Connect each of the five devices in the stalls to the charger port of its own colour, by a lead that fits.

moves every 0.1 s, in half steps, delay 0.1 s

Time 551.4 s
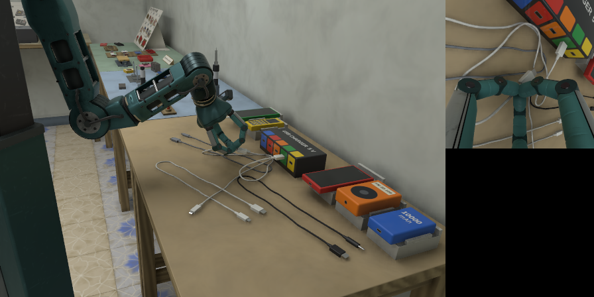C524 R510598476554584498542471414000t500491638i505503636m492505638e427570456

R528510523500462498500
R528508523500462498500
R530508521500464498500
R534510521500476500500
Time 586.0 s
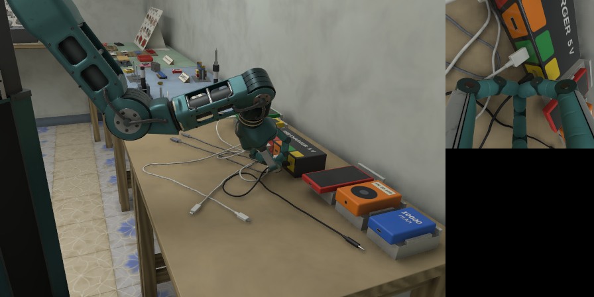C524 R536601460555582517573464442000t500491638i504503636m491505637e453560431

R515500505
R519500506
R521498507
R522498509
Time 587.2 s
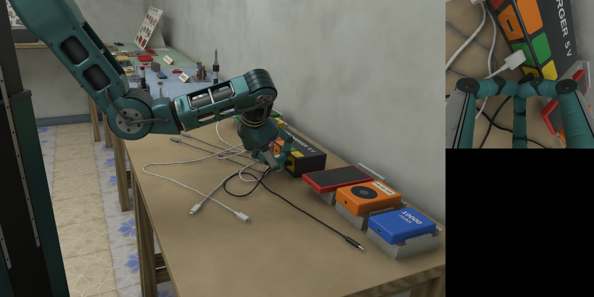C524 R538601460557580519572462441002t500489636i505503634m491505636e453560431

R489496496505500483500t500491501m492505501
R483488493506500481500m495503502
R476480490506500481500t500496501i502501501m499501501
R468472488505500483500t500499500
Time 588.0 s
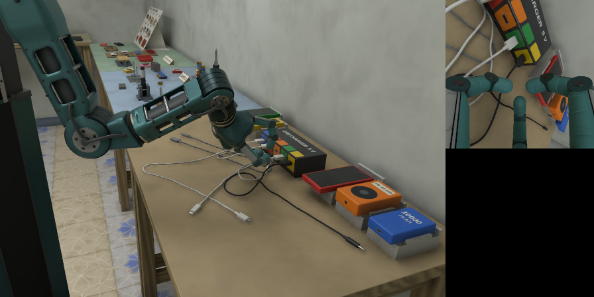C524 R527590452575563520557453433021t500481637i516509636m484509637e434569427

R474468402509534490500
R482474398508534494500
R491478401509534497500
R503482411508532500500
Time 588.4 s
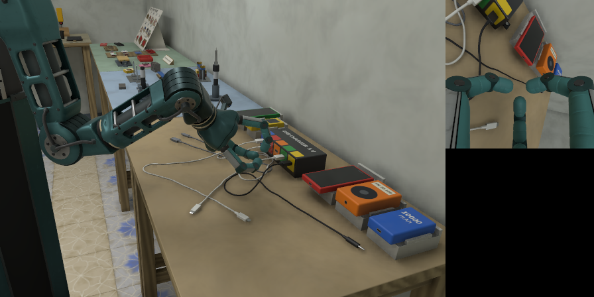C524 R522582427582557503533456416021t500481637i516509636m483510637e422571423

R511486426506528502500
R510492455504516501500
hold
hold
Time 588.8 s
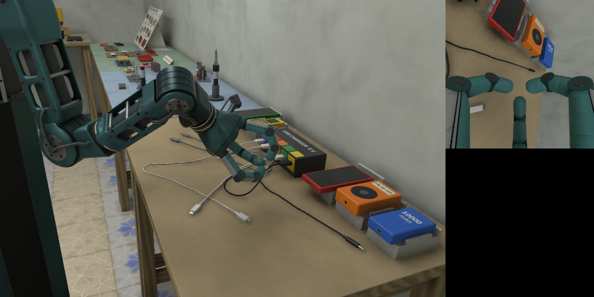C524 R523580416581558495523460411021t500481637i516509636m483510637e424571421

hold
hold
B501500501
B505500511
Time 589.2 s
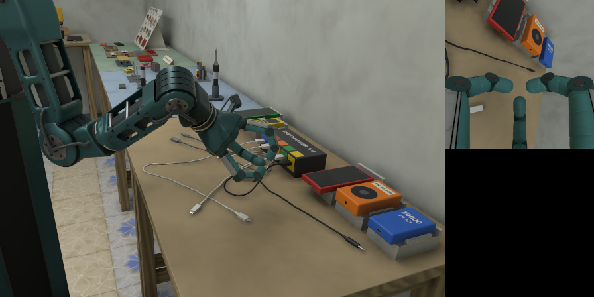C524 R523580417582558495523460411021t500481637i516509636m483510637e424571421

B513500528
R504502501 B520501544
B522501548
B519501540
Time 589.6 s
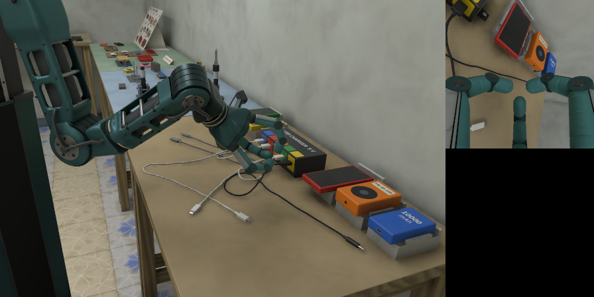C524 R530580427582557502531460414021t500481637i516509636m483510637e430571422

B511500522
hold
hold
hold
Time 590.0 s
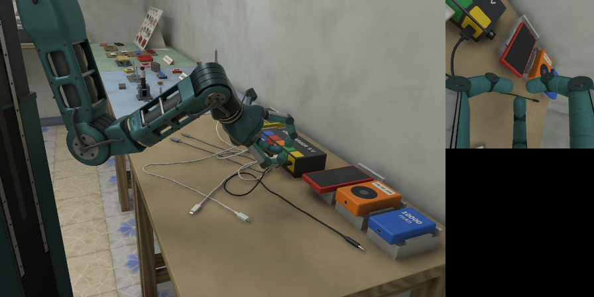C524 R534581434581558507536460416021t500481637i516509636m483510637e436571424

R501500498
hold
hold
hold
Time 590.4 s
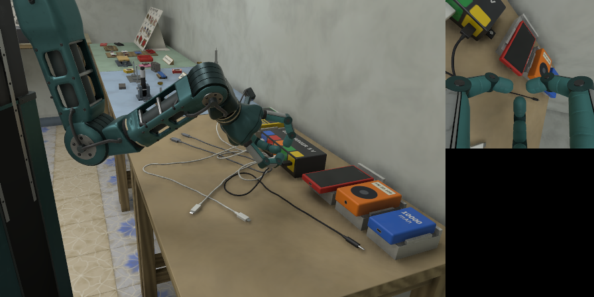C524 R534580434581558507536460416021t500481637i516509636m483510637e435571424

hold
R512504475500516496500
R532510449501530494500
R541516435500536496500
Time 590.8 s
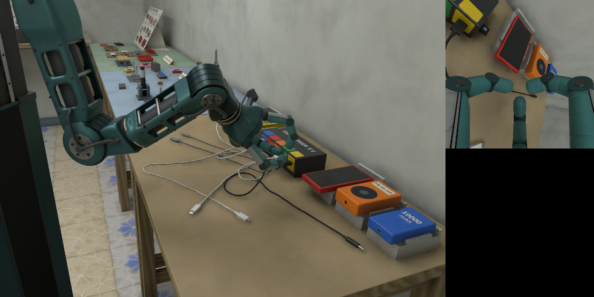C524 R537581428583556498525459412021t500481637i516509636m483510637e435571423

R543516430499538497500
R540516433501536507500
R536516440503532517500
R534516450506528523500
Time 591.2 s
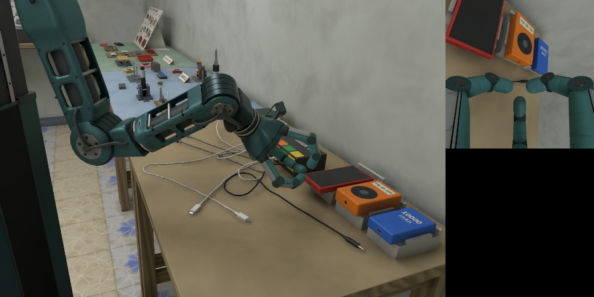C524 R545584415579558479505460409021t500481637i516509636m483510637e439570422

R531516455509524527500
R528516460512520530500
R526518464514520531500
R525520468515520529500
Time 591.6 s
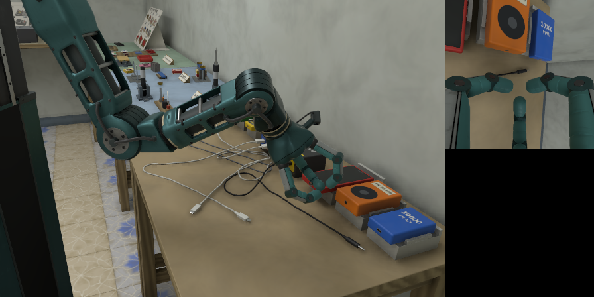C524 R551589405560575472497467406021t500481637i516509636m483510637e454565419

R525522468515518529500
R526530470515518528500
R523534476515516523500
R513524486509510513500
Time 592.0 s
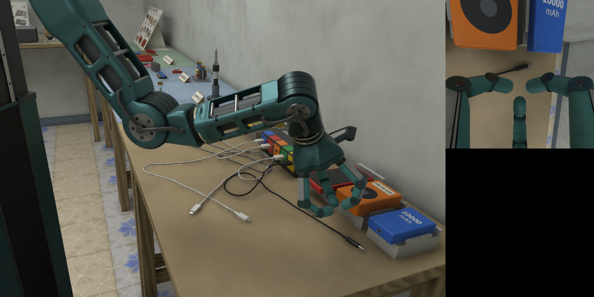C524 R556596398537589475488477403021t500481637i516509636m483510637e471554412

hold
hold
hold
hold
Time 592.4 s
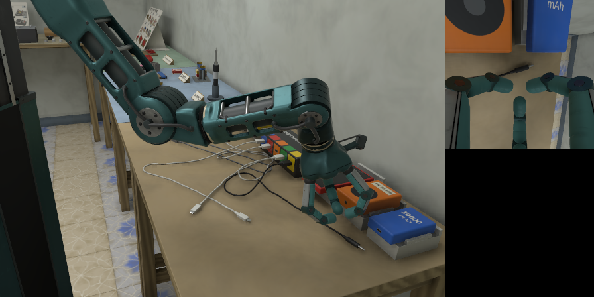C524 R557597398535590475487478403021t500481637i516509636m483510637e472553412

hold
R517514488502500501500
R533528478
R533534478
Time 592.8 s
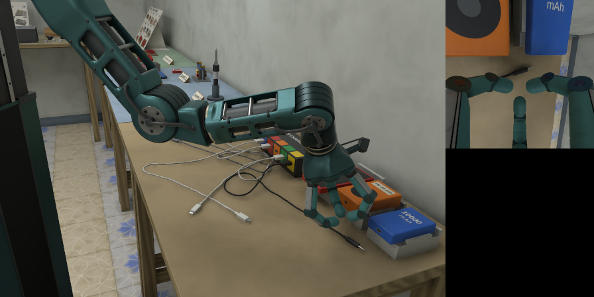C524 R559599396534591476487479403021t500481637i516509636m483510637e473552411

R520536485500502500500
R511532492
R504524497
R503518499
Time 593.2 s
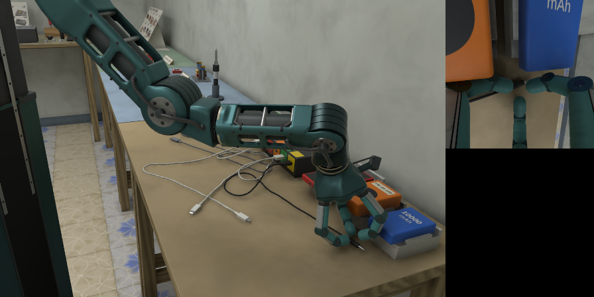C524 R563607393534591476486479403021t500481637i516509636m483510637e478547409

R500514500t500503500i498499500m503498500
R501508498t500505500i496498500m505497500
R498506499t500505500
Rt500504500i496498500m504498500
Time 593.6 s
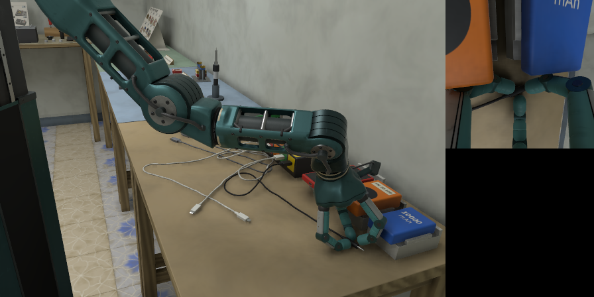C524 R563609393534591476486479403013t500485636i513508636m487507636e478547409

R498504499t500499500i499500500m501500500
Rt500507495i490494492m510494492
R497504496t500514488i482489483m519489482
Rt500518485i478487478m524486476
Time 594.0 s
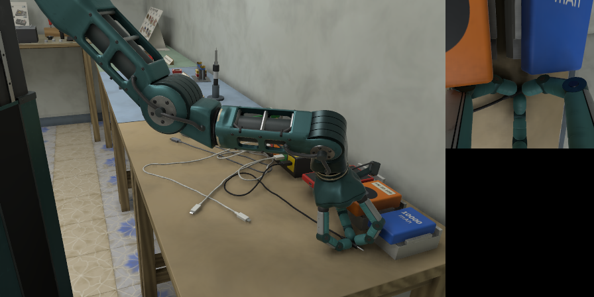C524 R563609393534591476486479403003t500488635i505503630m490506635e478547408

Rt500516487i487493491m522487478
R500502500t500516489i487493491m521487480
Rt500515490i490495494m520488482
Rt500514491i492495495m519489483
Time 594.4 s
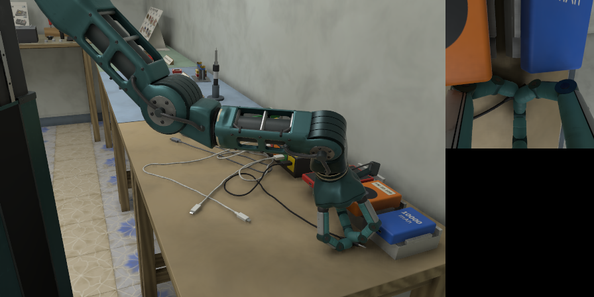C524 R563609393534591475486479403000t500488635i501501628m490506636e478547408

R500502500t500516489i490494492m521487480
R500496500t500519485i486492487m525485474
R500488500t500520484i486492486m525485472
R501478498t500520485i486492488m525486475
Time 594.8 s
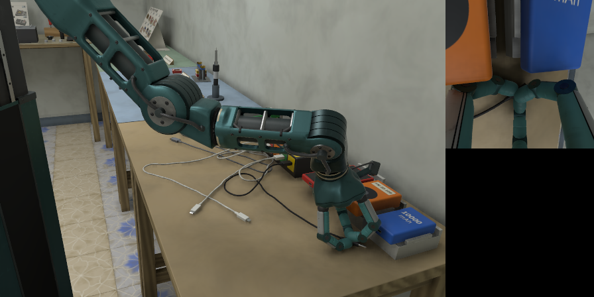C524 R563608393534591476486479403000t500488635i501500628m490506636e478547408

R501470498t500516488i490494492m521488480
R500464500t500515490i491495494m520488482
R500464500t500516489
R500476500i491495493m521488481
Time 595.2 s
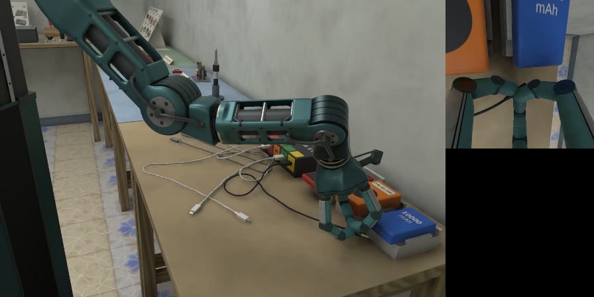C524 R563601393534591476486479403000t500488636i501500630m490506637e478547408

hold
Rt500517488i490494492
Rt500515489i492495493m520489482
Rt500512492i496498497m516491487
hold
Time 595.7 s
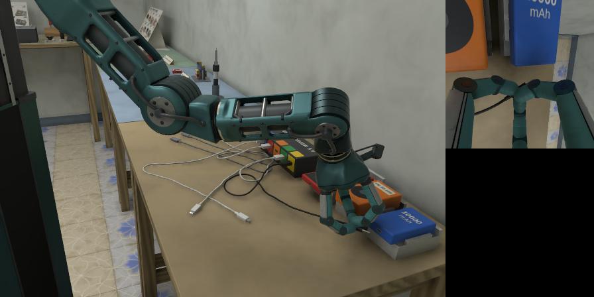C524 R563600392534591476486479403000t500488637i501500630m490506637e478547408

hold
hold
hold
R486490524500492500500
R470480552502484501500
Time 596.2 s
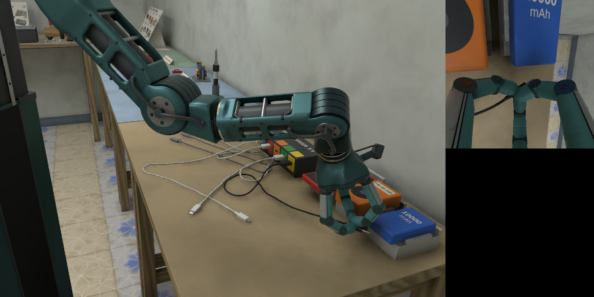C524 R563599393534591476487479403000t500488637i501501630m490506638e477548409

R460482569502482501500t500513491i494497496m517490486
R456488576500482500500t500515489i492495493m519489482
R454492580500482500500t500517487i490494491m522487479
R456494581501482503500t500519485i488493488m524486476
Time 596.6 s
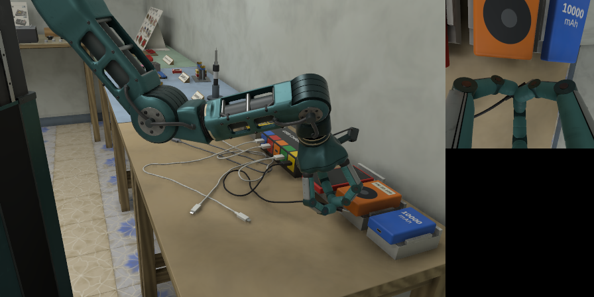C524 R555596406537591480498480402000t500488637i501501630m490506638e471554414

R456496581501482503500t500521483i486492486m526485473
R456496581501482503500i486492487
R456496581501482503500t500517487i490494492m522487479
R456498581502480501500t500514490i494497496m518490484
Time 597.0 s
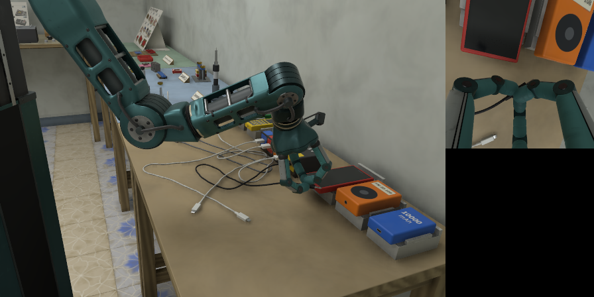C524 R546595424538591486512480403000t500488637i500500629m490506637e464560421

R456498581502480501500t500512492i496498498m515491487
R458500582501480503500
R458500582501480503500
R458500582502480501500
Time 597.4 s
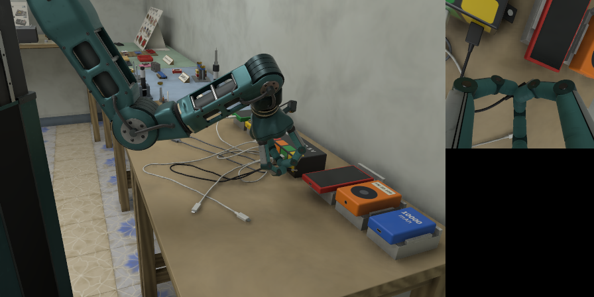C524 R536594442539592492526480406000t500488637i501500630m490506638e457564427

R458500582501480503500
R461500581499480502500
R461502581500480500500
R461504584502478501500
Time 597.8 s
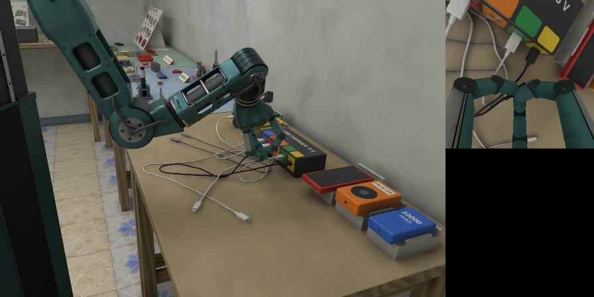C524 R527594460539592498541480411000t500488637i501500630m490506638e453565433

R463504584501478503500
R463504584501480503500
R464502583501480503500
R466504584502478501500
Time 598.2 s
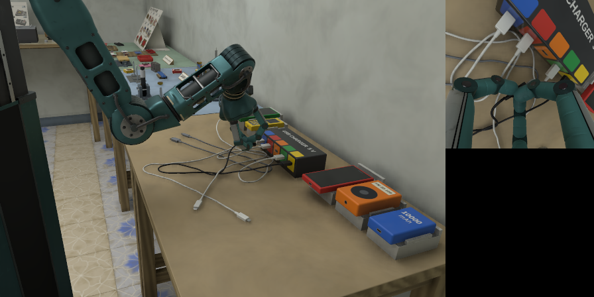C524 R518595481538593504556481419000t500488637i501500630m490506638e451565440

R468506584502478501500
R470508585501478503500
R473508587499478502500
R478510587499478502500
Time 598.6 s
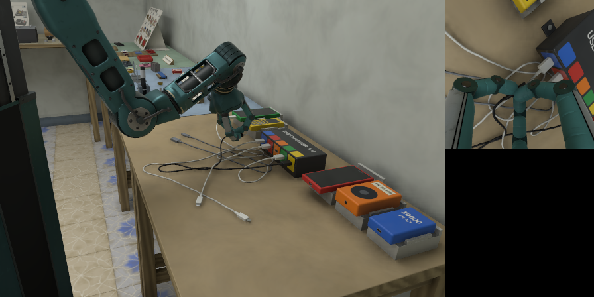C524 R511597500535593510569482429000t500488637i501500630m490506638e451563448

R486512584502480501500
R498514577502482501500t500514490i494497496m517490485
R513512555502488501500t500516489i492495494m520489482
R523508536t500518487i490494491m522487479
